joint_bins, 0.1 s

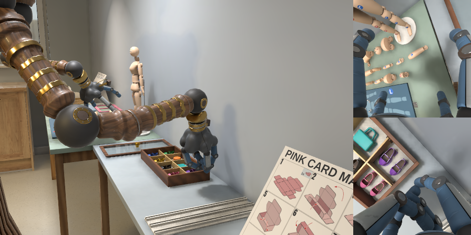R joints 56 42 -80 91 47 -82 113, 718 -242 59, 18 21 -96, 10 -98 -19, 0, tips 0 35 114, 20 0 179, 1 -8 137, 11 -1 159. L joints 107 69 -129 144 8 -81 165, 447 467 180, 52 35 -78, 45 -89 -10, 195, tips 0 110 179, 110 0 179, 0 -110 179, -110 0 179. Torso joints 460. Base. Camera 279 -1301 500, 30 93 -21, 95 -31 0

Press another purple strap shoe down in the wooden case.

126 132 126 130 129 124 123 0 128 128 129 128 128 128 128 128 128 128 128 128 128 128 128 128 128 128 128 255 128 128 128 128 128 128 128 128 128 128 128 128 128 128 128 128
